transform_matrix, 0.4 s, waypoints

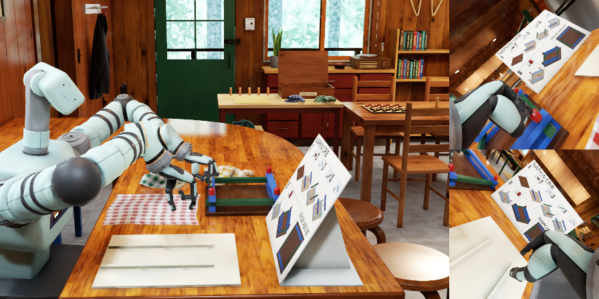R 458 -123 1151, 0 0 -100, 99 17 0, 18, tips 12 18 105, 13 61 106, 6 36 62. L 509 225 1096, 31 -14 -94, -93 15 -33, 0, tips 18 -37 67, 15 -38 104, 6 -37 63. Base. Camera 596 -1439 1626, -3 97 -24, 100 3 0
right matrix: -0.171 0.985 0.002 0.458 0.985 0.171 -0.004 -0.123 -0.004 0.002 -1.000 1.151; gripper: 0.018; thumb: 0.012 0.018 0.105; index: 0.013 0.061 0.106; middle: 0.006 0.036 0.062
left matrix: -0.192 -0.931 0.311 0.509 -0.977 0.154 -0.145 0.225 0.087 -0.332 -0.939 1.096; gripper: 0.000; thumb: 0.018 -0.037 0.067; index: 0.015 -0.038 0.104; middle: 0.006 -0.037 0.063
base: 0.000 0.000 0.000

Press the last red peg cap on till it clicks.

right matrix: -0.171 0.985 0.002 0.458 0.985 0.171 -0.005 -0.123 -0.005 0.002 -1.000 1.151; thumb: 0.012 0.017 0.105
left matrix: -0.192 -0.931 0.311 0.509 -0.978 0.154 -0.144 0.224 0.086 -0.331 -0.940 1.092; index: 0.015 -0.040 0.104; middle: 0.006 -0.037 0.062
